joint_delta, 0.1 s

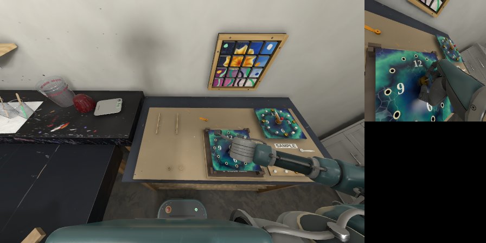R joints 41 71 -77 135 19 -90 112, 379 -262 857, 1 1 -100, 75 -66 0, 11, tips 17 28 107, 19 65 108, 6 45 63, -10 43 56, -22 42 51. Torso joints 729. Base. Head 0 54. Camera 124 -4 1441, 59 0 -81, 0 -100 0

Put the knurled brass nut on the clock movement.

R493410550456577314666489t501513494i501486493m500499501r500500500l501500501 B500500500 E500500
